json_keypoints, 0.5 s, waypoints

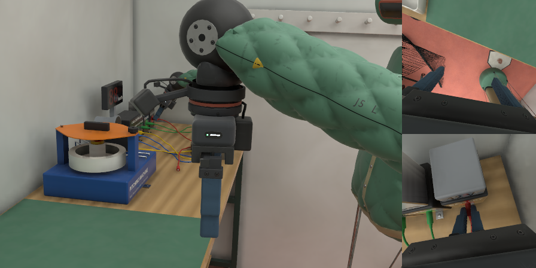R 855 -990 55, 50 -6 -87, -13 -99 0, 11. L 561 627 333, 0 0 -100, 0 -100 0, 110. Base. Camera 556 1166 572, 4 -96 -26, -100 -5 3
{"right": {"points": [794.9, -982.1, 158.4, 856.6, -974.5, 54.6, 852.5, -1005.1, 54.5]}, "left": {"points": [560.8, 627.0, 452.6, 561.2, 562.4, 332.4, 560.7, 692.4, 332.8]}, "base": [0.0, 0.0, 0.000]}

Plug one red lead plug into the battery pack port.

{"right": {"points": [797.5, -981.5, 156.8, 858.8, -978.9, 53.2, 856.2, -998.7, 53.1]}, "left": {"points": [562.3, 627.4, 451.6, 562.7, 562.7, 331.4, 562.2, 692.7, 331.7]}, "base": [-0.3, 0.1, -0.001]}
